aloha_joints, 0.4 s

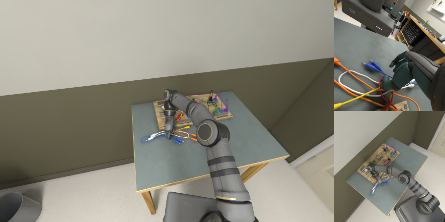R joints -8 68 40 47 -16 105 -123, 447 204 32, -5 -21 -98, -97 26 -1, 16, tips 14 19 90, 14 60 91, 5 37 62. Torso joints 540. Base. Camera 20 171 654, 69 10 -71, 15 -99 0
[-0.141, 1.193, 0.699, 0.828, -0.278, 1.837, -2.154, 0.20, 0.014, 0.019, 0.090, 0.014, 0.060, 0.091, 0.005, 0.037, 0.062, 0.540, 0.000, 0.000, 0.000]

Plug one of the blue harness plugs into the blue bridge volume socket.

[-0.094, 0.991, 0.626, 1.186, -0.436, 1.643, -2.122, 0.20, 0.014, 0.019, 0.091, 0.014, 0.060, 0.091, 0.005, 0.037, 0.062, 0.540, 0.000, 0.000, 0.000]
